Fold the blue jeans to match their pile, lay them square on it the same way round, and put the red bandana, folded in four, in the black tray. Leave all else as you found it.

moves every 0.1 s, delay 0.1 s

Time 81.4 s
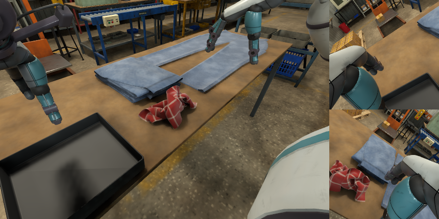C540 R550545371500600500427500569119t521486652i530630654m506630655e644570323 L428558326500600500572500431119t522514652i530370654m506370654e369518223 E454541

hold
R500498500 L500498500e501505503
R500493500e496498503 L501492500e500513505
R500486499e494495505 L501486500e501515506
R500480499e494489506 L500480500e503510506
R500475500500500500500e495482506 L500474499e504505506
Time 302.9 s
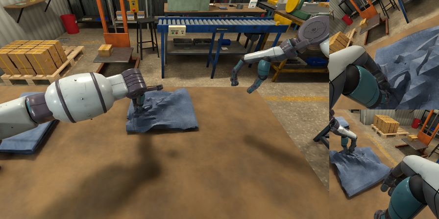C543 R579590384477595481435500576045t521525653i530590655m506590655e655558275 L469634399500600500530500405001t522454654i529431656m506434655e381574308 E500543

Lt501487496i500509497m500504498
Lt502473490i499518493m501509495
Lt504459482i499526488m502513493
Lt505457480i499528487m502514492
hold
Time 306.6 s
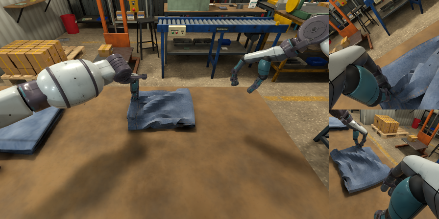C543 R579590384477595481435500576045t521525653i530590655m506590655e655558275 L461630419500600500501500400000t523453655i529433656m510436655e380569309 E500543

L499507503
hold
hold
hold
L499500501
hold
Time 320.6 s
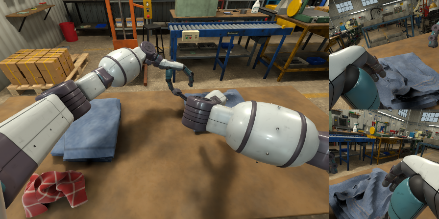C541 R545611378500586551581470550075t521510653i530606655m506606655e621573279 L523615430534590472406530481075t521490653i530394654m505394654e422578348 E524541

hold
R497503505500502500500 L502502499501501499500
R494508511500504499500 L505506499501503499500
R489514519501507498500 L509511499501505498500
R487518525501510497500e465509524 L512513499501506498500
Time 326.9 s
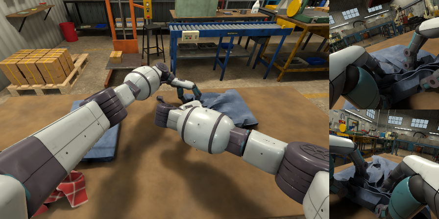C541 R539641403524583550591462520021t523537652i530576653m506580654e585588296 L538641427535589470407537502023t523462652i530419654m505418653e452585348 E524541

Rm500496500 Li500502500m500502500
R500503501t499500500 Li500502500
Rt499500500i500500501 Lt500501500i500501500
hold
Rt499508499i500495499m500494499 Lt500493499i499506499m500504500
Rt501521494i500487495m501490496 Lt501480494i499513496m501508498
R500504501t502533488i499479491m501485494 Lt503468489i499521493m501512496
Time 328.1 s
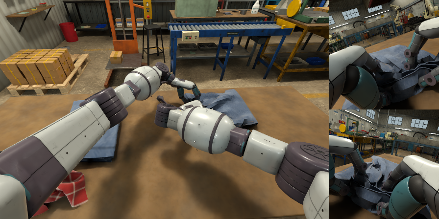C541 R539641404524583550590462520012t523542651i529573654m506576654e585588296 L539641427535589470407537502012t523456651i530423654m506424653e452585349 E524541

R500506501 Lm501512496
Li498524492
Rt502531488i499477491m501484494 L500506501t502470487i498524491m500513495
R500507501
Ri499476490 Lt503469487i499525490m501513495
R500508501t502532487m501484494 L500507501
Ri498476490 Lm501513495
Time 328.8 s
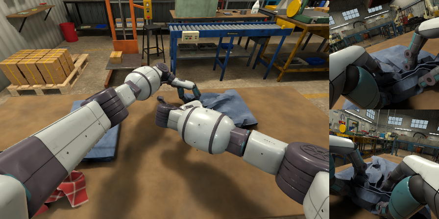C541 R540641404524583550590462520011t524542652i532572654m506575655e585588296 L539641427535589470407537502011t523456652i530424654m506425654e453585349 E524541

R500508501
L501508501
R501509501i497476490
Rm500483493
hold
Rt502533486
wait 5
R501502502 L501501501
R501495502499500502500e506494501 L502493501500500502500e492495503
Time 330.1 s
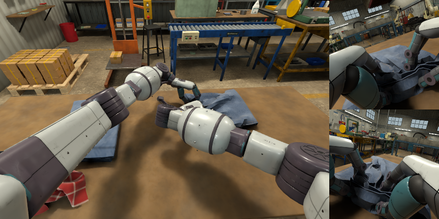C541 R540641404524583550590462520011t524542652i532572655m506574655e585589296 L539641427535589470407538502011t523456652i530424654m506425654e453585349 E524541

R502484502499500503500i497476489e509489502 L502483502500500503500
R502474501499500504500t502534486e510486502 L502473501500500503500i499525490m501513494
R501466500498500503500i497475489e510484502 L502465500500500502500t503468486
R502462500499500503500t501529490i499479492m500488495e510482502 L501460500500500502500t502471489i500523492m501511496
R502462500499500503500t501522493i502483494m500490496e510483502 L501461500500500502500t503468487i501525491m501512495
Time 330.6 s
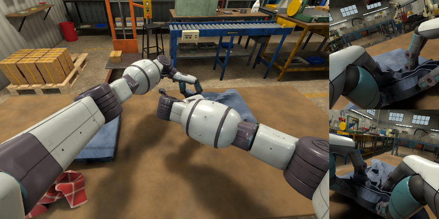C541 R540631403521585549592466521010t523541652i528572654m506571655e589583296 L540631426532590470406534502010t522456652i528425654m506427654e447581350 E524541

R502462500499500503500t502525492i505482494e509483501 L502461500500500503500t504468486i501525490
R502462500498500503500i501481493m501489495e508483502 L502461500500500503500t503467486i500526490m500512495
R502462500499500503500t500520494i499486495m501492496e508482502 L502461500500500503500m500512494
R503463499499500504500t501523492i499483494m501490496e508483502 L502462499499500503500
R502461499499500503500t501528490i499481493m501489495e506483502 L502461499499500503500t503465485m501512494
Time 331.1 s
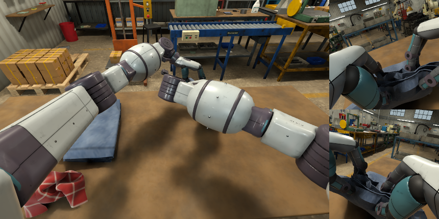C541 R541612403516586548593471522011t523539653i530571655m506570655e593574297 L541612427527592470404529502008t523456652i533427655m506429654e444572352 E524541

R503461498499500503500t502531489i499479492m501488495e506483502 L502460498500501503500i496525489
R501462498499500503500t502535486i499477490m501487494e505483502 L501461498500501503500
R502462498499500504500t503538484i499475488m501486493e505482502 L501461498500500504500m501513494
R501462499499500504500i501474489e504482502 L501461498500500504500
R501462498499499503500e505483501 L501461497500499504500
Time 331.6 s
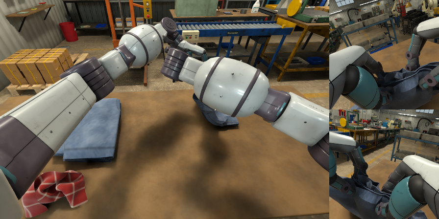C541 R542593403510588547595477522010t523539653i529570655m506569655e596565298 L542593426521593470403523502008t523456652i533427655m506429654e444562355 E524541

R501462497499497503500t502539484i495476489m500486493e506481501 L500461497500498504500
R501461496498496504500i500475489m500486493e511470499 L497460497500496504500
R500462496498496504500e514456498 L496460496500496504500
R499461496499496504500t503540483m501485493e512449498 L495460495500496504500
R498462495499495504500t502541483e513448495 L494461494500496504500
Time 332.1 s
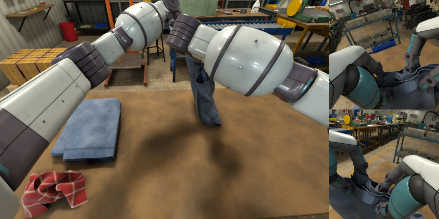C541 R542573401503589545595484527009t524538654i535567655m506569655e601552298 L541573424516594471401516497008t523456653i533427655m506430654e441551356 E524541

R499461495499494504500e513447492 L492462495500494503500
R499462495498492503500e513457490 L491462494500493503500
R499462496498490503500i493477489e512471490 L490462493500491502500
R498464496499488502500t502542483e511482491 L488463493499489501500
R497466496500488501500e512485490 L487466494499488500500
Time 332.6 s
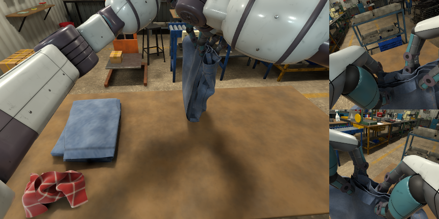C541 R541555399493590543592490538009t524538654i535567654m506568655e607530294 L537555422514595472401510486008t522457653i533427655m506430654e435542356 E524541

R498469496500489501500i496475489e512487490 L487468494500489500500
R498476497499491501500m501486493 L489474495500491501500t504464485
R499482498499493501500 L491480496500494501500
R500489499t502543482i497474488 L495488498500497500500
Rm501486493 Li496526489m500513494
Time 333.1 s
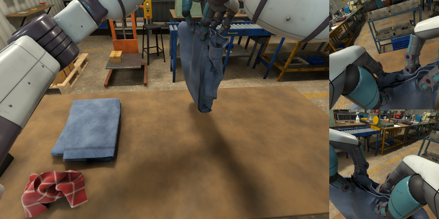C541 R539541398484590540584491553009t524538654i531568655m506567655e611523291 L531540419517595475405509469007t521456653i533427655m506429654e424537355 E524541

hold
Lt505463484m500514494
Li487519492
hold
Li490522490m502514493
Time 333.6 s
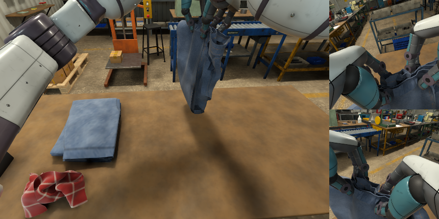C541 R539540398483590540584491554009t524538654i531568655m505566655e611523290 L531540419518595475406509468005t520456653i539431654m505430655e423536354 E524541

R500499499500499500500 Lt507463484i497528488
Lm502515493
Li493526488
Lt506462483
Lt506461483
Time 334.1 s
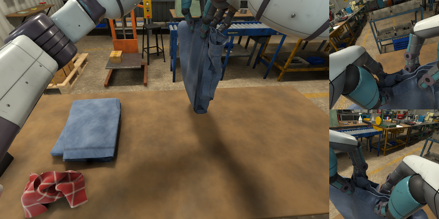C541 R539540398483590540583491555008t524538654i531568655m505566655e612523290 L531540419518595475406509468006t520456653i534429655m505430655e423536354 E524541

hold
hold
L500498499500500500500
Lm502515493
hold
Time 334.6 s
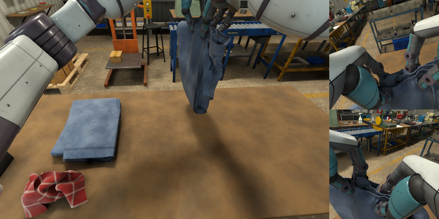C541 R539540398483590540583491555008t524538654i531568655m505566655e612523290 L531540419518595475406509468006t520456653i536430655m504430655e423536354 E524541

L499498500
hold
hold
hold
hold
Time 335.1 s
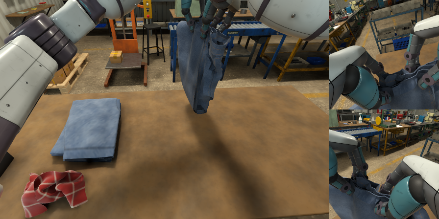C541 R539540398483590540583491555008t524538654i531568655m505566655e612523290 L531540419518595475406509468006t520456653i536430655m504431656e423536354 E524541

hold
hold
hold
hold
hold
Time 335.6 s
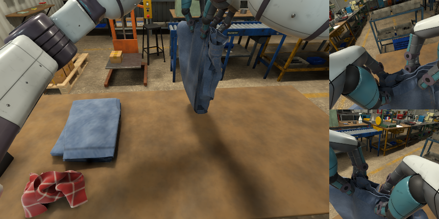C541 R539540398483590540583491555008t524538654i531568655m505566655e612523290 L531540419518595475406509468006t520456653i536430655m504431656e423536354 E524541

hold
hold
hold
hold
hold
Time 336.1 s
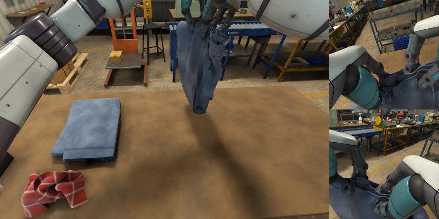C541 R539540398483590540583491555008t524538654i531568655m505566655e612523290 L531540419518595475406509468006t520456653i536430655m504431656e423536354 E524541

hold
B500500502
B499503510
B498506524
B497511540
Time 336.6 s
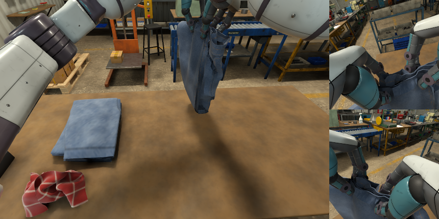C541 R539540398483590540583491555008t524538654i531568655m505566655e611523290 L531540419517595475406509468006t520456653i536430655m504430656e423536355 E524541

B496514554
B495517565
B494519573
Rm501486493 B493520577
B493520577
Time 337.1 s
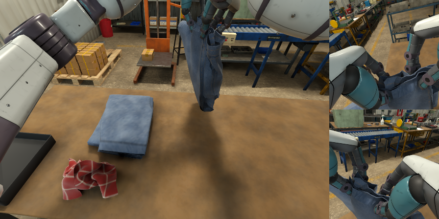C541 R539540398483590540583491555008t525538654i530568655m505566655e611523290 L531540419517595475406509468006t520456653i536430655m504430656e423536354 E524541

Ri498473488 B494519573
B495517566
R502499498t501544482 B496514556
B496511543
B498507528
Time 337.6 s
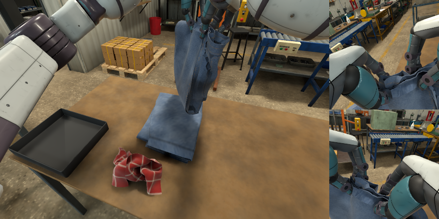C541 R539540398484590540583491554008t526538654i530567655m504564654e612523290 L531540419518595475406509468005t519456653i536430655m504430656e424537354 E524541

Ri498472487m503487493 B499503512
Rt500545481
hold
hold
hold
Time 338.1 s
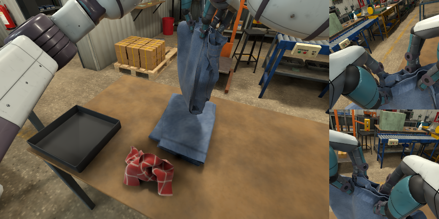C541 R539540398483590540583491554008t527538655i531567655m506565654e611523290 L531540419518595475406509468005t518456653i536430655m504430656e423537355 E524541

Rm501486493
hold
hold
hold
L501499499
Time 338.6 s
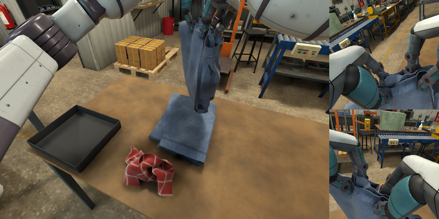C541 R539540398483590540583491554008t527538655i531567655m507564655e612523290 L531540419518595475406509468005t518456653i536430655m504430656e423536354 E524541

hold
R499499499
L499498500
hold
hold
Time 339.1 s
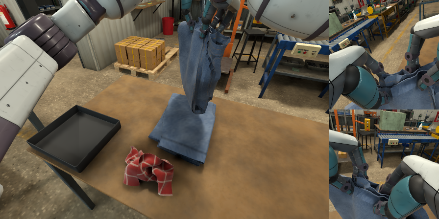C541 R539540398483590540583491554008t527538655i531567655m507564655e612523290 L531540419518595475406509468005t518456653i536430655m504430656e423537354 E524541

hold
E499499
E487491
E466478
E449467
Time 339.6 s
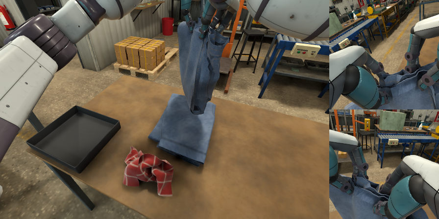C541 R538540398483590540583491555008t527538655i531567655m507564655e611523291 L529540419518595475406509468005t518456653i536430655m504430656e422537354 E524541

E449468
hold
hold
hold
hold
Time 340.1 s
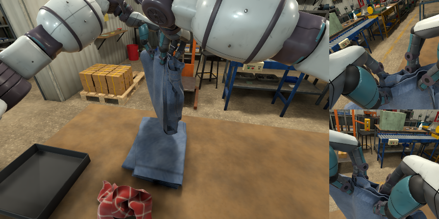C533 R503543401475590536570491571008t527538655i531567655m507564655e596526311 L491543420522595479414509449005t518456653i536430655m504430656e399539334 E512534

hold
hold
hold
hold
hold
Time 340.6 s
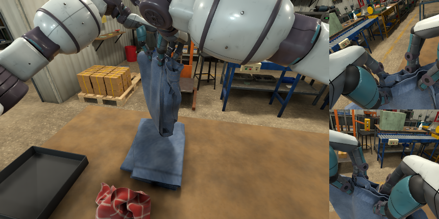C533 R502543401475590536570491571008t527538655i531567655m507564655e596526311 L489543420523595479415509449005t518456653i536430655m504430656e398539334 E511533

hold
hold
hold
hold
hold
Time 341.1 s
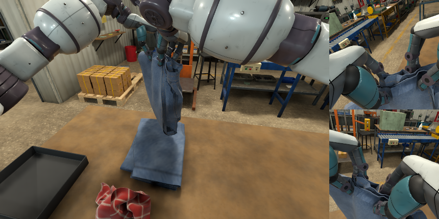C533 R502543401475590536570491571008t527538655i531567655m507564655e596526311 L489543420523595479415509449005t518456653i536430655m504430656e398539334 E511533

hold
hold
hold
hold
hold
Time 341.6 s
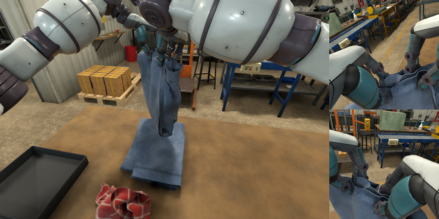C533 R502543401475590536570491571008t527538655i531567655m507564655e596526311 L489543420523595479415509449005t518456653i536430655m504430656e398539334 E511533

hold
hold
hold
hold
hold
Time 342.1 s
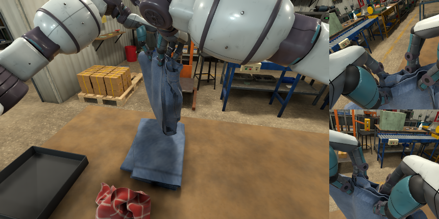C533 R502543401475590536570491571008t527538655i531567655m507564655e596526311 L489543420523595479415509449005t518456653i536430655m504430656e398539334 E511533

hold
hold
hold
hold
hold
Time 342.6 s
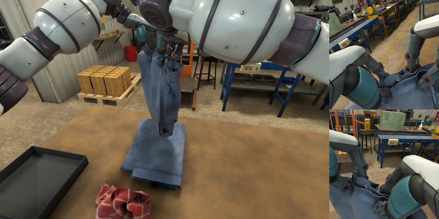C533 R502543401475590536570491571008t527538655i531567655m507564655e596526311 L489543420523595479415509449005t518456653i536430655m504430656e398539334 E511533

hold
hold
hold
hold
hold
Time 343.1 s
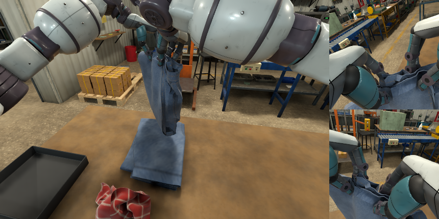C533 R502543401475590536570491571008t527538655i531567655m507564655e596526311 L489543420523595479415509449005t518456653i536430655m504430656e398539334 E511533

hold
hold
hold
hold
hold
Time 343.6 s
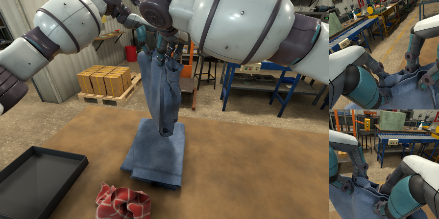C533 R502543401475590536570491571008t527538655i531567655m507564655e596526311 L489543420523595479415509449005t518456653i536430655m504430656e398539334 E511533

R501499502500498500500 L499498501500498500500
R503499505500495500500 L498498502500495500500
R505499509500492500500 L498498504500492500500
R506499511500490500500 L498498506501490499500
R507499513501488500500 L497498507501489499500
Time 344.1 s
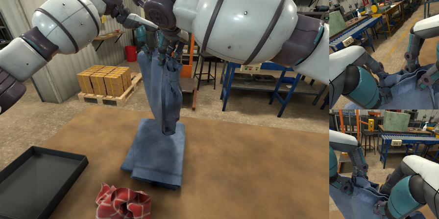C533 R503543403473590534565491575008t528538655i531567655m507564655e598527311 L489543421524595480418509443005t518456653i536430655m504430656e397539333 E511533

R507500514501487501500 L497498507500488500500
R507500515501487501500 L497498507500487500500
R507500515501487501500e510505496 L498498507501487500500
R507499516501487500500 L497498507501487499500
R507499516501487500500 L498498506501487499500
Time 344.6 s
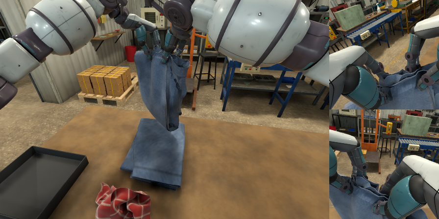C533 R505543410467590528548490587007t529538655i531567655m507564655e603530309 L488543425528595486432509427005t518455653i536430655m504429656e392539331 E511533

R506499515500487501500 L498498506501487500500e491493495
R506500516500487501500 L499498506500487500500
R506501516500487501500 L499498506500487500500
R506502516501487501500 L499500506501487500500
R505502517501487501500 L499501506501487500500
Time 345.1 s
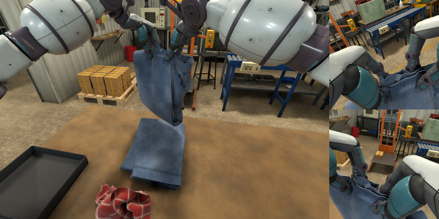C533 R508543418461590520528490596007t530538655i531567655m507563654e604533308 L488543429531595493450510414005t517455653i536430655m504429656e389537329 E511533

R505503517500487500500e496506502 L499501505500487500500m502517491
R505503516500487500500e496502502 L499501505500488500500
R504502514500488500500e495503502 L500501504501489500500
R504503511500491501500 L500502503500491500500
R503500509501493501500t496545481 L500499502500493500500
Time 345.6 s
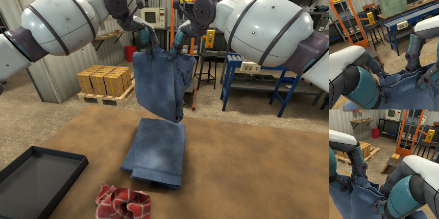C533 R510545426458590511506491599006t531538655i531567655m507563654e602536310 L488545432531595500470510405005t516455653i536430655m504429656e388536329 E511533

Li493525489
R501500501
Li495526488
L498498499i502528488
Lt511461483
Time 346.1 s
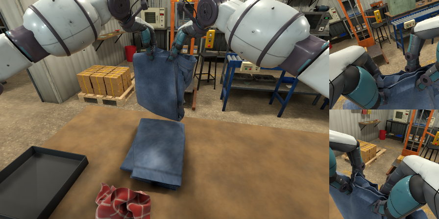C533 R510545428456589509500490599006t531538655i531567655m507563654e601538310 L488545433531595502476510403006t514456653i526429655m503429656e388535329 E511533

hold
hold
R501499499
hold
hold
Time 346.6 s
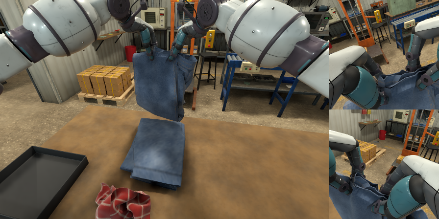C533 R510545428456589510500490599006t531538655i531567655m507563654e601538310 L488545433531595502476510403006t516456653i530429656m504430656e388535329 E511533

hold
hold
hold
hold
hold
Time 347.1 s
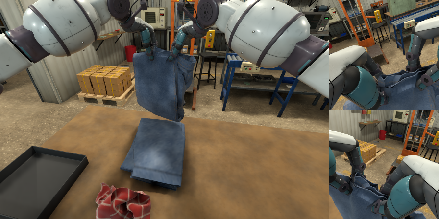C533 R510545428456589510500490599006t531538655i531567655m507563654e601538310 L488545433531595502476510403006t516456653i530429656m504430656e388535329 E511533

hold
hold
hold
hold
hold
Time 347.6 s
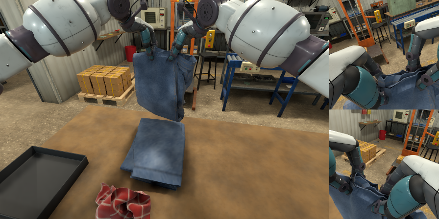C533 R510545428456589510500490599006t531538655i531567655m507563654e601538310 L488545433531595502476510403006t516456653i530429656m504430656e388535329 E511533

hold
hold
hold
hold
hold
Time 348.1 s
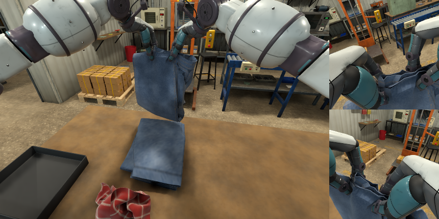C533 R510545428456589510500490599006t531538655i531567655m507563654e601538310 L488545433531595502476510403006t516456653i530429656m504430656e388535329 E511533

hold
hold
hold
hold
hold
hold
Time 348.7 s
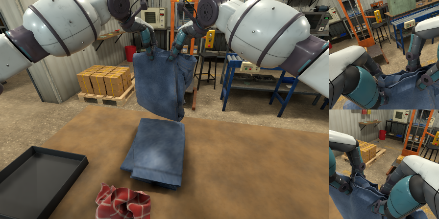C533 R510545428456589510500490599006t531538655i531567655m507563654e601538310 L488545433531595502476510403006t516456653i530429656m504430656e388535329 E511533

hold
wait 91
R501500501499499499500 L499500500500499499500
R501501502499498498500 L500502501
R501502505499497496500 L500504502499498497500
R501502506499497495500 L500505503499497496500
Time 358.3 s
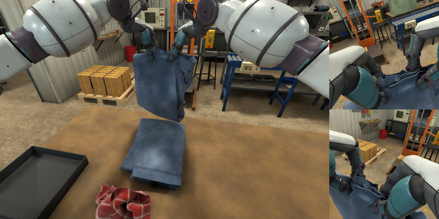C533 R510546429457590508499490600006t531538655i531567655m507563654e600538311 L488546433532595502477510403006t516456653i530429656m504430656e388536329 E511533

R502503507498496495500 L499506504499496496500
R502503507498496495500 L499507504499496496500
R502502507499496495500 L500507504499497495500
R502502507499496495500 L500507504499497495500
R502501506499497496500 L499505503500497496500
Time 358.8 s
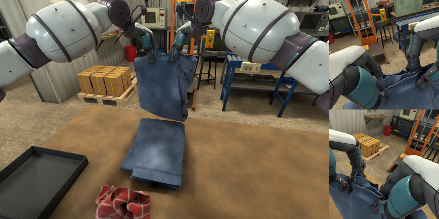C533 R511548432464593504492493599006t531538655i531567655m507563654e594536313 L489550435539592502483509402006t516456653i530429656m504430656e388539328 E511533

R501500504499498497500 L499503502500498498500
L499501500500499499500
hold
R502499499
hold
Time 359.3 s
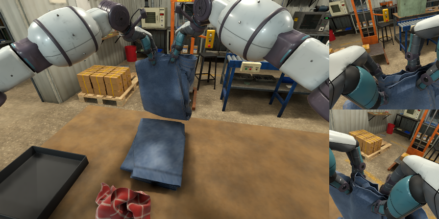C533 R512549434468595501489495599006t531538655i531567655m507562654e591534315 L489552437542591503487509401006t515456653i530429656m504429656e387541328 E511533

hold
hold
hold
hold
hold
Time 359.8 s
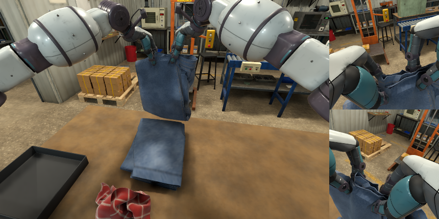C533 R512549434468595502489495599006t531538655i531567655m507562654e591535315 L489552437542591503487509401006t515456653i530429656m504429656e387541328 E511533

hold
hold
hold
hold
hold
hold
